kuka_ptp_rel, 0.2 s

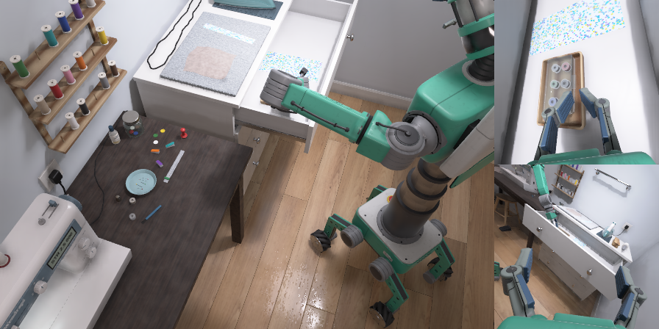R joints 143 41 -26 102 63 -79 14, 470 -436 999, 46 87 -19, 88 -41 25, 116. L joints 96 27 45 94 31 26 69, 629 161 755, 59 -29 -75, -66 -72 -23, 13. Torso joints 280. Base. Camera -308 996 2014, 47 -32 -82, -55 -83 0

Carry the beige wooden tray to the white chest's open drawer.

L: PTP_REL {A1 7.01, A2 0.34, A3 -2.69, A4 3.47, A5 5.69, A6 -0.99, A7 -1.84}
